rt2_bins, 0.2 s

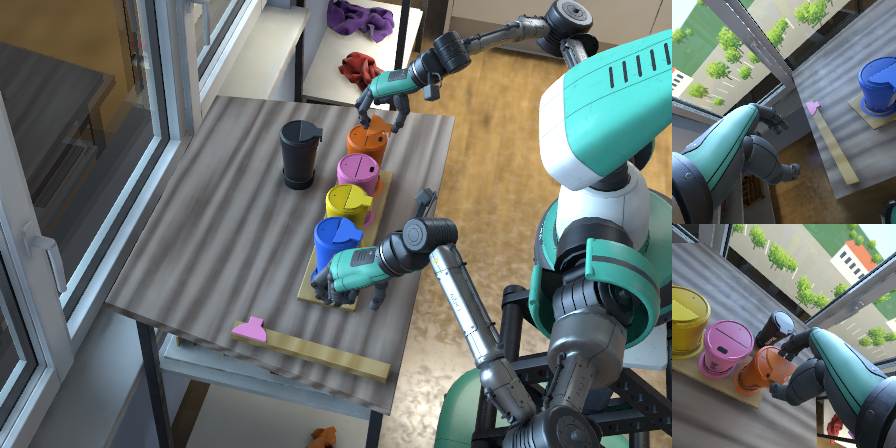R 482 -237 191, 6 1 -100, 100 1 6, 41, tips 15 18 124, 24 74 126, 7 75 125, -10 43 56, -22 42 51. L 435 261 241, 0 1 -100, -100 0 0, 58, tips 15 -10 124, 24 -83 125, 6 -84 125, -10 -40 66, -21 -39 59. Base. Camera 312 1131 1333, 12 -68 -72, -97 -23 5

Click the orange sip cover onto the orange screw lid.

0 128 127 123 128 128 126 184 128 128 128 128 128 128 128 128 128 128 128 128 128 128 128 128 128 128 128 128 128 99 128 128 128 128 128 128 128 128 128 128 128 128 128 128 128 128 128 128
